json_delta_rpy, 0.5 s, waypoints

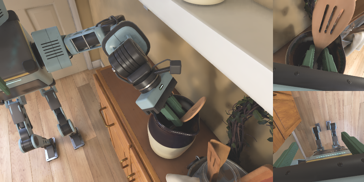R 387 32 185, -7 0 -100, 0 -100 0, 110. L 691 494 170, 63 40 -67, 53 -85 0, 20. Camera 862 281 590, -56 28 -78, 46 89 -1

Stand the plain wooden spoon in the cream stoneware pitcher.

{"right": {"position": {"x": 0.5, "y": -0.1, "z": 0.2}}, "left": {"position": {"x": 0.0, "y": 0.0, "z": -1.9}, "rotation": {"roll": -0.1, "pitch": 0.2, "yaw": 0.0}, "grip": 0.32}}
